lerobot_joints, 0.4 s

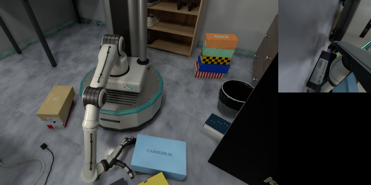R joints 0 100 49 -102 -118 -17, 471 200 36, -17 90 -39, -98 -19 -1, 136, tips 21 -44 155, 30 176 156, 6 177 157, -18 178 151, -41 170 128. Torso joints 6. Base. Camera 904 340 1060, -70 -16 -70, -20 98 -2
{"j1.pos": -0.1, "j2.pos": 100.3, "j3.pos": 49.0, "j4.pos": -102.4, "j5.pos": -117.9, "j6.pos": -17.1, "grip.pos": 100, "thumb_x.pos": 20.9, "thumb_y.pos": -44.5, "thumb_z.pos": 154.9, "index_x.pos": 29.7, "index_y.pos": 176.5, "index_z.pos": 156.1, "middle_x.pos": 5.5, "middle_y.pos": 176.9, "middle_z.pos": 157.0, "ring_x.pos": -17.7, "ring_y.pos": 178.2, "ring_z.pos": 151.3, "little_x.pos": -41.3, "little_y.pos": 169.6, "little_z.pos": 127.6, "t1.pos": 6.4, "forward.pos": 0.0, "left.pos": 0.0, "turn_left.pos": 0.0}

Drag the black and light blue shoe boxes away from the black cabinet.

{"j1.pos": -1.7, "j2.pos": 99.8, "j3.pos": 50.2, "j4.pos": -101.8, "j5.pos": -116.4, "j6.pos": -17.7, "grip.pos": 100, "thumb_x.pos": 21.4, "thumb_y.pos": -41.0, "thumb_z.pos": 159.9, "index_x.pos": 29.7, "index_y.pos": 172.5, "index_z.pos": 160.1, "middle_x.pos": 5.5, "middle_y.pos": 172.9, "middle_z.pos": 161.0, "ring_x.pos": -17.7, "ring_y.pos": 172.7, "ring_z.pos": 156.8, "little_x.pos": -40.3, "little_y.pos": 164.6, "little_z.pos": 132.6, "t1.pos": 6.4, "forward.pos": -0.2, "left.pos": -0.1, "turn_left.pos": 0.0}
